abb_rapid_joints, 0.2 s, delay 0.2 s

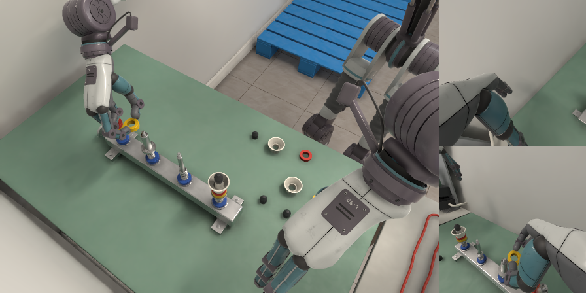R joints 101 54 -100 86 116 -39 -5, 770 -218 195, -21 36 -91, 87 50 0, 15, tips 24 33 133, 26 81 135, 9 56 80. L joints 66 43 -34 112 43 -95 39, 730 242 323, 0 0 -100, -100 0 0, 119, tips 21 13 152, 30 -130 154, 6 -130 154. Torso joints 523. Base. Camera 900 271 794, -35 -43 -83, -77 64 -2
T_ROB_R: MoveAbsJ [101.0,53.8,-99.6,86.4,116.0,-38.9,-4.8], vmax, fine, tool0;
T_ROB_R: g_MoveTo 15.2;
T_ROB_R: Set_thumb [24.1,33.0,133.5];
T_ROB_R: Set_index [26.1,81.4,135.4];
T_ROB_R: Set_middle [8.7,55.9,79.7];
T_ROB_L: MoveAbsJ [65.9,43.1,-33.8,111.7,42.6,-94.8,39.2], vmax, fine, tool0;
T_ROB_L: g_MoveTo 119.0;
T_ROB_L: Set_thumb [21.3,13.5,151.9];
T_ROB_L: Set_index [30.0,-129.6,153.6];
T_ROB_L: Set_middle [5.8,-130.1,154.5];
Set_torso [523.2];
Set_base [0.0,0.0,0.0];

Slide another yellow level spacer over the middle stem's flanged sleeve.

T_ROB_R: MoveAbsJ [101.8,52.9,-101.3,88.7,112.6,-38.6,0.5], vmax, fine, tool0;
T_ROB_R: g_MoveTo 10.9;
T_ROB_R: Set_thumb [24.1,34.9,131.8];
T_ROB_R: Set_index [26.8,77.2,133.6];
T_ROB_R: Set_middle [8.7,54.9,81.1];
T_ROB_L: MoveAbsJ [66.0,43.1,-33.9,111.6,42.5,-94.8,39.2], vmax, fine, tool0;
Set_base [0.0,-0.1,0.0];
